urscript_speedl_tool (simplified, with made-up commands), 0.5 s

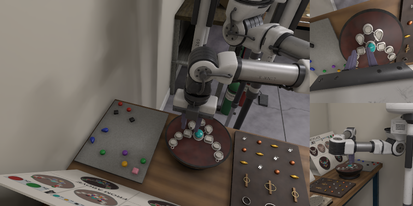R 113 486 387, 1 100 0, 95 -1 -32, 28. Camera 590, 1 71 71, 100 -1 0

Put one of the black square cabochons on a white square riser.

speedl(in_tool([0.037, -0.201, -0.001, 0.01, -0.04, 0.37]), a=5)
rq_move(189)
